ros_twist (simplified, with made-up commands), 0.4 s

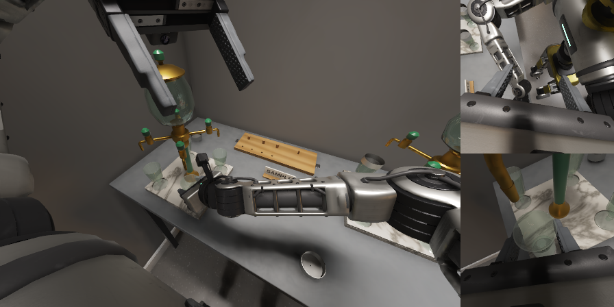R 317 266 112, 24 78 -58, 95 -30 0, 54. L 245 119 456, -29 -64 -71, -91 41 0, 80. Base. Head 25 43. Camera 115 35 509, 66 31 -68, 42 -91 0

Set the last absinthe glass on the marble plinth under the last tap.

right_twist: {linear: {x: 0.000, y: 0.000, z: -0.054}, angular: {x: 0.00, y: 0.00, z: 0.00}}
right_gripper: {position: 0.048}
left_twist: {linear: {x: 0.000, y: 0.000, z: 0.000}, angular: {x: 0.00, y: 0.00, z: 0.00}}
left_gripper: {position: 0.080}
cmd_vel: {linear: {x: 0.000, y: 0.000}, angular: {z: 0.000}}
head: {pan: 0.00, tilt: 0.00}
